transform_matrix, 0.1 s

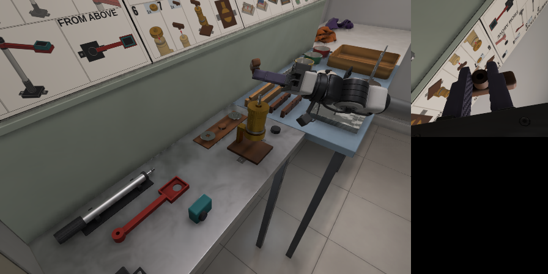R 755 -167 266, 94 30 15, -33 81 49, 19. Camera 600 351 501, 40 -66 -63, -86 -50 -2
matrix: -0.030 -0.332 0.943 0.755 0.512 0.805 0.300 -0.167 -0.859 0.491 0.146 0.266; gripper: 0.019

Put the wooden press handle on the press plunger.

matrix: 0.108 -0.370 0.923 0.742 0.413 0.861 0.297 -0.181 -0.904 0.349 0.246 0.257; gripper: 0.000
